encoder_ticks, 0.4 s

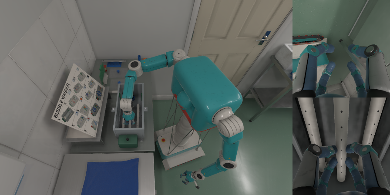R joints 78 28 -74 80 83 -81 -50, 492 -57 880, 1 7 -100, -45 89 6, 23, tips 0 -17 121, 18 0 122, 0 18 122, -18 0 122. L joints -12 24 -32 46 -36 7 -53, 176 371 413, 46 -15 -88, 57 80 16, 40, tips 0 27 123, 26 0 123, 0 -26 123, -26 0 123. Torso joints 442. Base. Camera 534 473 1883, -18 -56 -81, -95 32 -1
2941,2368,1203,2962,2992,1128,1479,23,0,-17,121,18,0,122,0,18,122,-18,0,122,1915,2322,1684,2576,1636,2124,1441,40,0,27,123,26,0,123,0,-26,123,-26,0,123,442,0,0,2048

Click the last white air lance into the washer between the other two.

2935,2369,1198,2971,2981,1135,1486,8,0,9,103,-20,0,89,0,-19,90,18,0,91,1914,2322,1685,2576,1636,2124,1440,39,0,27,123,27,0,123,0,-27,123,-27,0,123,442,0,0,2048
